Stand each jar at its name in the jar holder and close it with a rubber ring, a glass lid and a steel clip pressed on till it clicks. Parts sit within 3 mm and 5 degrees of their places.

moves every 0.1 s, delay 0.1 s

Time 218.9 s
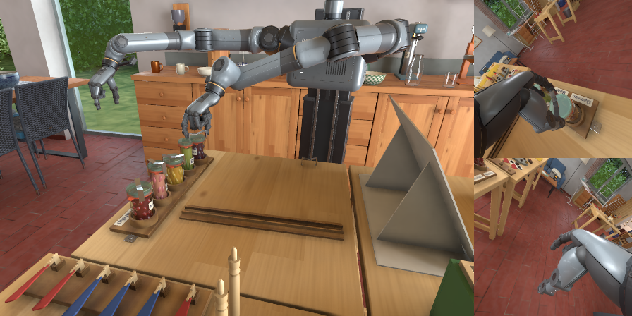C525 R373572540500600499449499414051t517500624i528592625m506544575r487540566e466518594 L469585487499600501577500564035t517486624i527415625m506455564r486457556e575515481

hold
hold
hold
hold
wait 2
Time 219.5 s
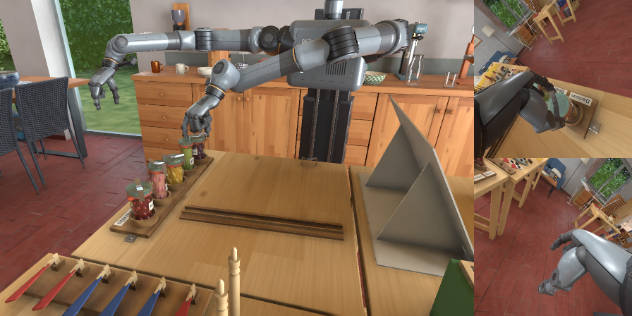C525 R373572540500600499449499414051t517500624i528592625m506544575r487540566e466518594 L468586487499600501577500564035t517486624i527415625m506455564r486457556e575517482

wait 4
L501501499
hold
hold
L501504499
L501508499
L501511499
L501513499
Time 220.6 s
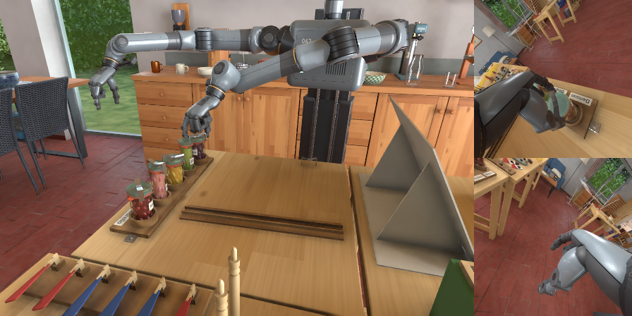C525 R374572540500600499449499414051t517500624i528592625m506544575r487540566e466518594 L469587487498600501577501564035t518486624i527415624m506455564r486457556e575517481

L501515499500500499500
L501517498t504455485i496549484
L501518498
L501519498
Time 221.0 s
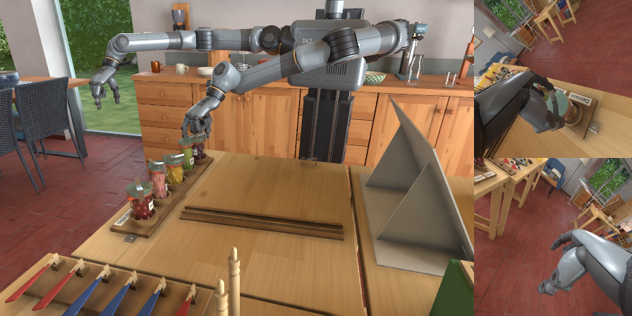C525 R374571540500600499449499414051t517500624i528592625m506544575r487540566e466518594 L468587487498600500577502564035t517486623i527415624m506455564r486457556e575518482

hold
hold
L501512498
L501505498
L500500498
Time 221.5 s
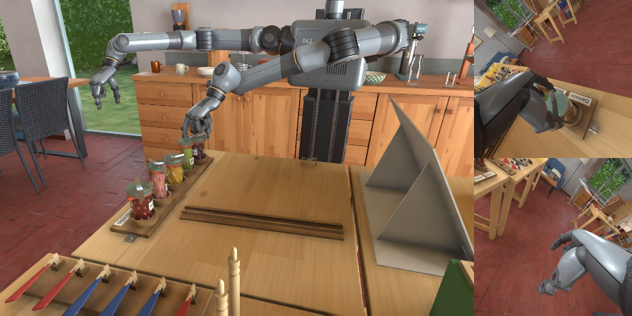C525 R374571540500600499449499414051t517500624i528592625m506544575r487540566e466518594 L469587487497600500577502564034t516486623i527414624m506455564r486457556e575518482

L501496498
L501496499
hold
hold
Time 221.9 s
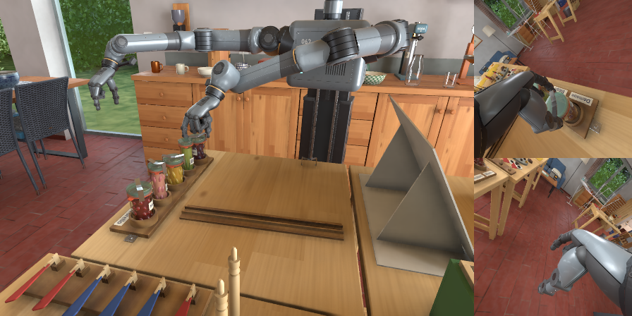C525 R373572539500600499449500414051t517500624i528592625m506544575r487540566e466518594 L469587486499600501577500564034t513485623i527415624m506455564r486457556e575517481

hold
hold
L501498500
hold
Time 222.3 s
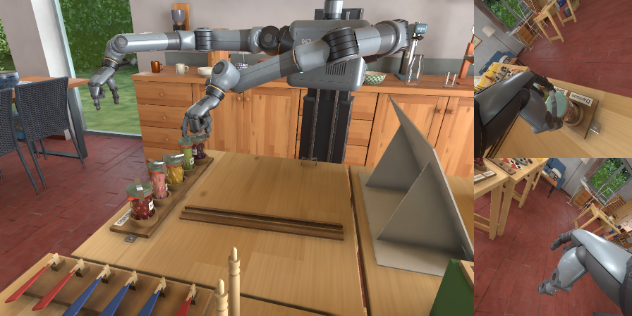C525 R373572540500600499449499414051t517500624i528592625m506544575r487540566e466518594 L468586486499600501577501564034t513485623i527415624m506455564r486457556e575517481

hold
L501497500
L501495500
Lt511456485
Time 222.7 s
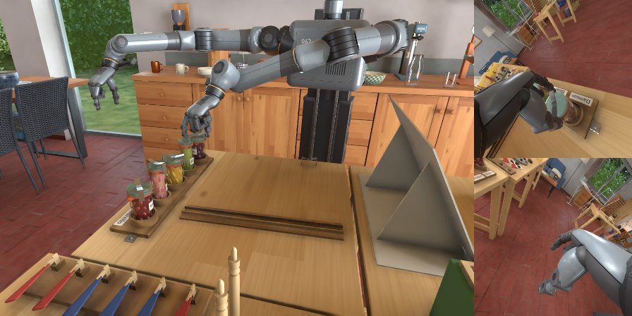C525 R373572540500600499449499414051t517500624i528592625m506544575r487540566e466518594 L468586486499600501577501564034t513485623i527415624m506455564r486457556e575517481

hold
hold
hold
hold
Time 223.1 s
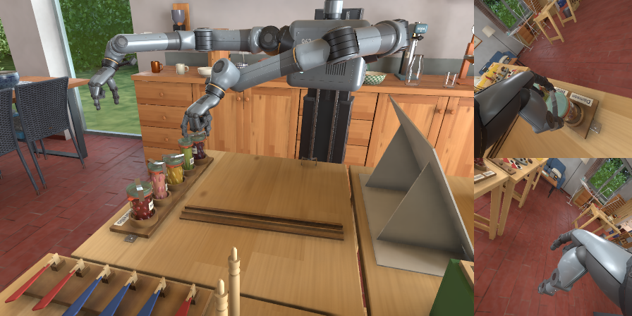C525 R373572540500600499449499414051t517500624i528592625m506544575r487540566e466518594 L468585486499600501577501564034t515486623i527415624m506455564r486457556e575517481

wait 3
R506496499500499500500t500499500i500497501 L500501501t504476496i498527496
R513494497500497500500t500505501i499492501m500500499 L500504502t499500500i500501500e497499503
R525496495500495499500t500501500i500499500m500500501 Lt500501500i500499500
R538500492499493498500t500503500i500497500m500499500 Li500498500
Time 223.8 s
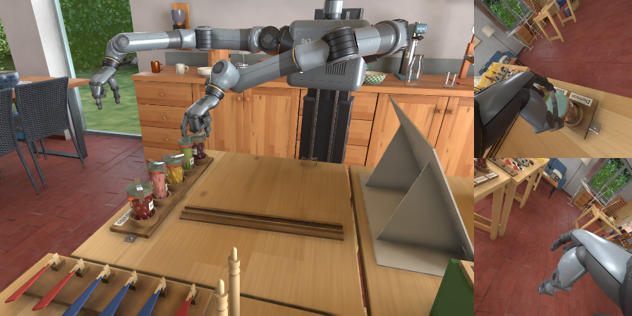C525 R376571539500600499450500413049t517501624i527588625m506544574r487540566e467516596 L468587487499600501577500564036t515487624i527415624m506455564r486457556e575517482

R547503489499491498500t500513500i499488499m500500498r500501498 Lt501501500i500498500
R551506487499489497500t500500499i500502500m500501500r500500501 L501498500i500498500
R552508485500488496500m500500501r500500501e512450485 L501493499t501510499i500493500m500501504r500501504
R552509484500488497500e511460486 L501487498t501512500i501491501m500500506r500501505
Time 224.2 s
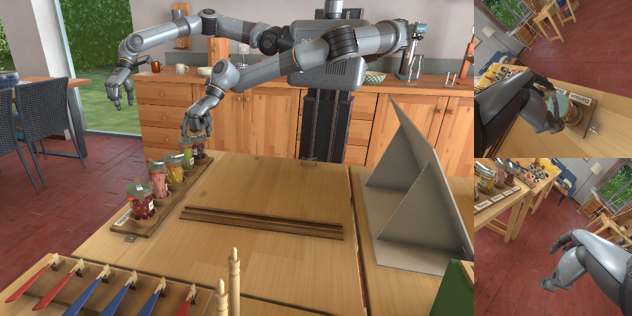C525 R394572534502600499462500407037t517509624i527581625m506544574r487541566e472499601 L468586487499600500577501564040t515489623i527412624m506455564r486457556e575516482

R551507486499487497500e510475496 L505478490500499500500t501509500i500494501m500500506r500501505
R551506487499486496500e508487504 L510471481500498500500t501503500i500500501m500500506r500501506
R552507487500485496500e505494506 L518476468500496500500t501500500i500504500m500501505r500501505
R552507485500485496500e503498508 L523485458500494500500i500504499r500501504
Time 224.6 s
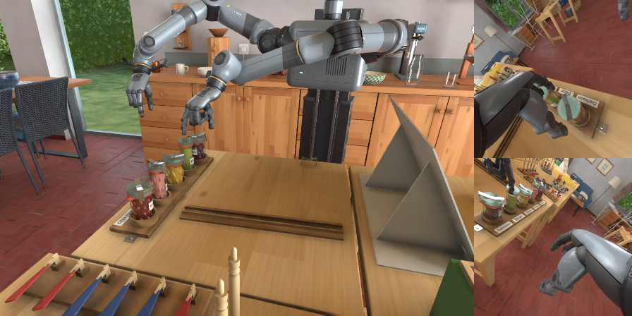C525 R416576527507600499481501402048t517502623i527589625m506544575r487540567e476486598 L470577483499600500576501565054t516500623i528404625m506456571r487459563e578511478

R551507484500484496500e502500506 L526492452500493500500m500500502
R551507484500484496500e500502503 L526494451500492499500i500501500r500500501
R551508486501484496500e499503501 L526494452500491499500
R551507485501483496500e497505499 L525492453500491500500
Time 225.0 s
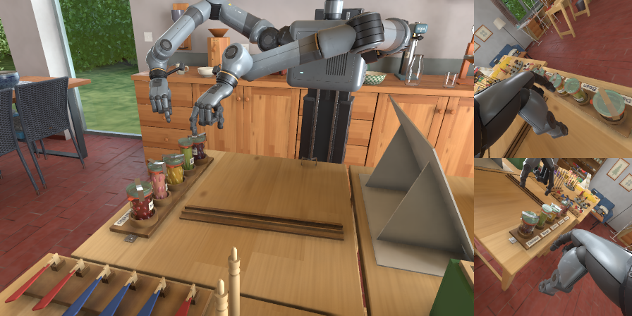C525 R439579520512599502504501400048t517502623i527589625m506544575r487540567e478485600 L481573463499600500569501573051t517500623i528408625m506456574r487460566e588508468

R550507485501483497500 L525493453500491500500
R551508485501483497500 L525493452500491500500
R551508484501483496500 L526493452500491500500e519497489
R551508485501483496500 L526493452500491499500e517494492
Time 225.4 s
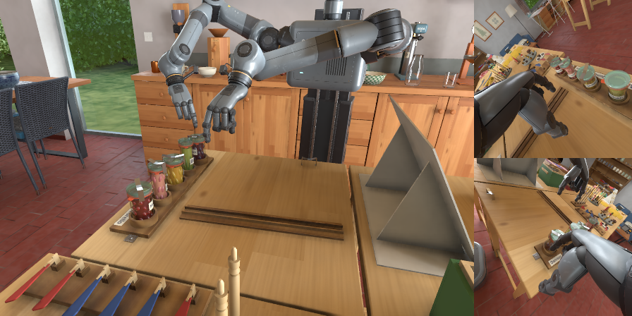C525 R461583514515599507529503404048t517502623i527589625m506544575r487540567e476488600 L492569442499600500558501581051t517500623i528408625m506456575r487460567e597506462

R551508485502483497500 L525493452500492499500
R551507485502484497500 L524493454500492500500
R551507484502484497500 L523494457500493500500
R551508484502483497500 L521496461499495500500
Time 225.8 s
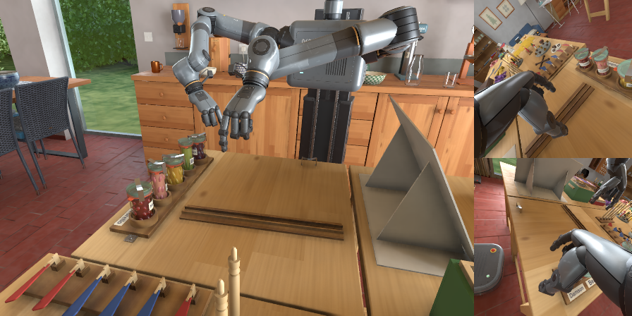C525 R483586507517597514552503415048t517502623i527589625m506544575r487540567e470502599 L502566421499600500547500588051t517500623i528408625m506456575r487460567e604505458

R551508485502484498500 L515501472499497500500
R551507485502484498500 L509504483
R552507485502485498500 L504503493e500498500
R551508485502485498500 Le499498500
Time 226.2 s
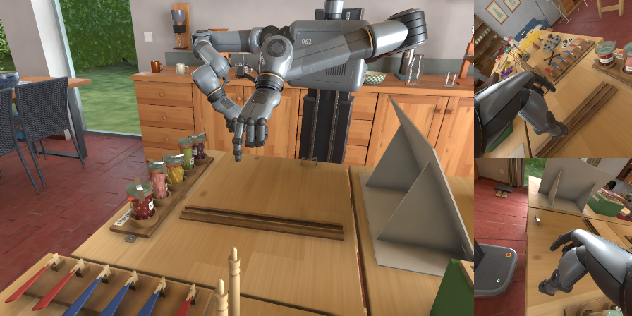C525 R505590501516596522572504431048t517502623i527589625m506544575r487540567e466523590 L509566409499600500543501590051t517500623i528408625m506456575r487460567e608507457

R551508486502485499500
R551507485502486499500
R552507485502487499500
R552508485502487499500
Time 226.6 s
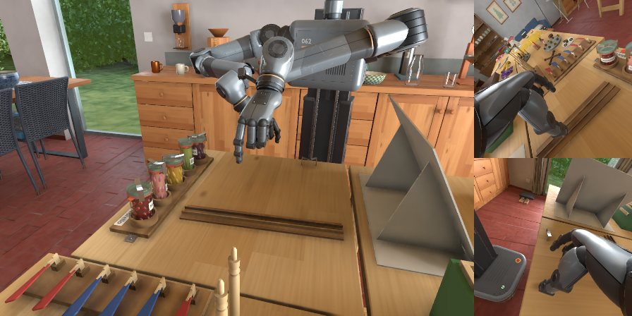C525 R527593494512595529585505448048t517502623i527589625m506544575r487540567e467540573 L509567408499600499543501590051t517500623i528408625m506456575r487460567e608506457

R552508486502488499500
R551507486502489499500
R546508487501491499500
R540508489501492500500
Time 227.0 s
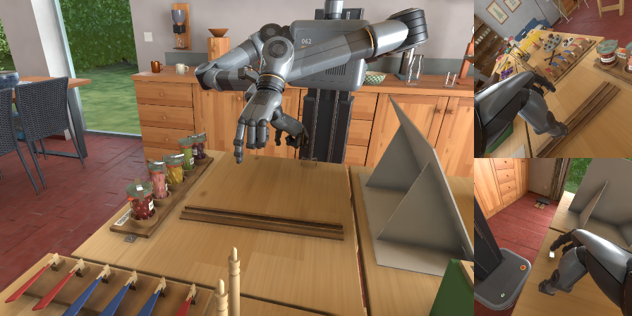C525 R550597488508593535594505465048t517502623i527589625m506544575r487540567e475550552 L509567408499600499543501590051t517500623i528408625m506456575r487460567e608506457

R529508492501494500500
R517508495e510503485
R507505498499499499500
hold
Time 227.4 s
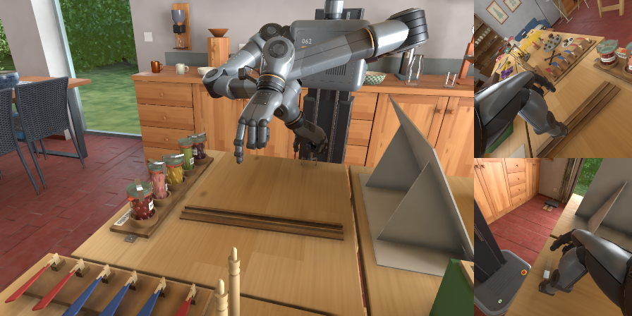C525 R563601484504593537596506474048t517502623i527589625m506544575r487540567e482554540 L510567408499600499543501590051t517500623i528408625m506456575r487460567e608506457

hold
hold
hold
R500505500t500506501i499496500
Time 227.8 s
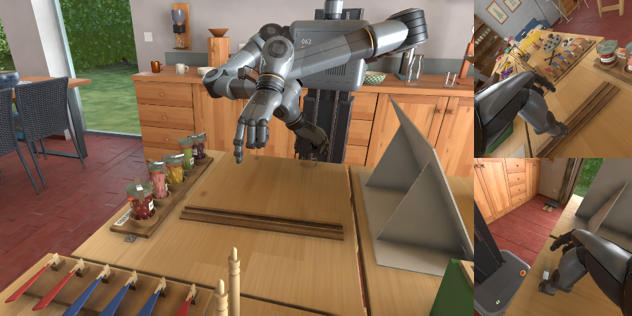C525 R563601484505593536597505474048t517502623i527589625m506544575r487540567e482554540 L509566408499600499543501590051t517500623i528408625m506456575r487460567e608506457

R500511500500500501500
R500515500t500505500
R500515500i499496500
R500513500t500502500
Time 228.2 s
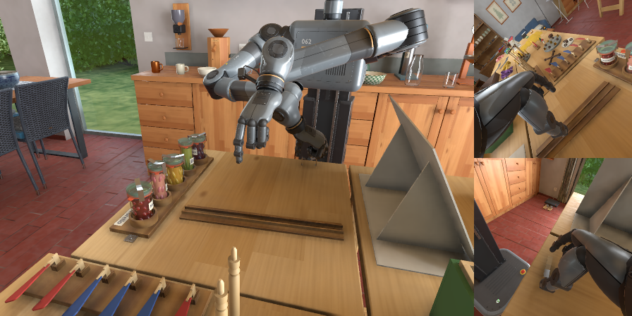C525 R563605483504593537596506474041t517508624i527586625m506544575r487540567e483555540 L509567408499600499543501590051t517500623i528408625m506456575r487460567e608506457

R500509500t500503500i500496500
R500505500i500496500
Ri500496500
Rt500503500i500495500
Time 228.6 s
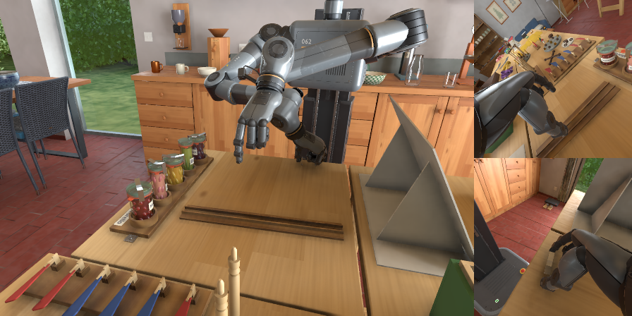C525 R563609483504593537596506474035t517511624i527581625m506544575r487540567e484557540 L509567408499600499543501590051t517500623i528408625m506456575r487460567e608506457

Rt500503500i500495500
Rt500503500i499494500
Rt500507500i499492499m500500499
Rt502525495i498476493m500500497r500500497
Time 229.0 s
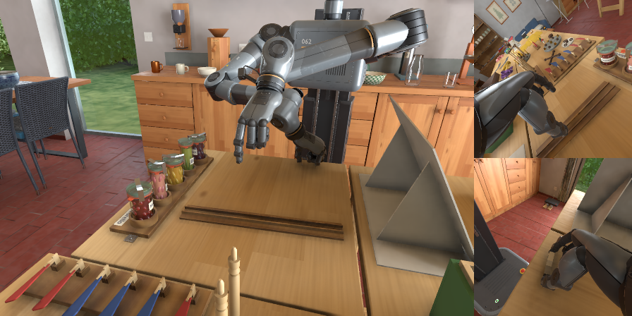C525 R563609483504593536596506474031t517512624i526576625m506544575r487540567e484557540 L509567408499600499543501590051t517500623i528408625m506456575r487460567e608506457

Rt504542487i497461484
Rt506547484i497458480m500500497r500500497
R500499500t508548482i496455478m500500497r500500497
R500494500m500500497r500500497
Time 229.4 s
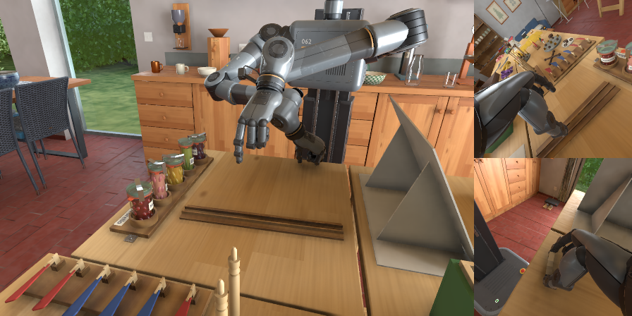C525 R563609483504593537596506474027t513516623i526574625m506544572r487540564e484557540 L509566408499600499543501590051t517500623i528408625m506456575r487460567e608506457

R499487500m500500497r500500497
R494476499500501500500t512545483i496454478m500500497r500500497
R486468497500502500500
R473467494501503500500t513545483i496453477m500500497r500501497
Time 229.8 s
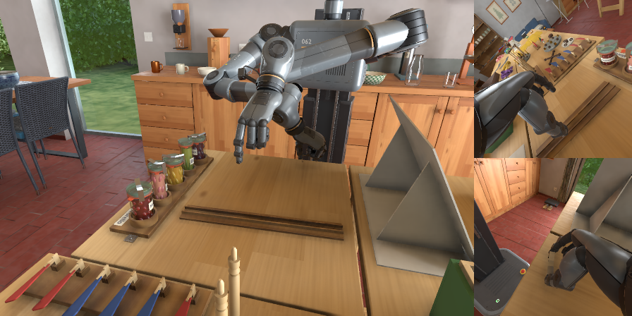C525 R562603483504593536596506474026t511517623i526575625m506544568r487540560e482555541 L509567408499600499543501590051t517500623i528408625m506456575r487460567e608506457

R460473492501504500500
R453480491500505500500
R449485490500506500500t512545483m500501498r500501499
R448487490501506500500
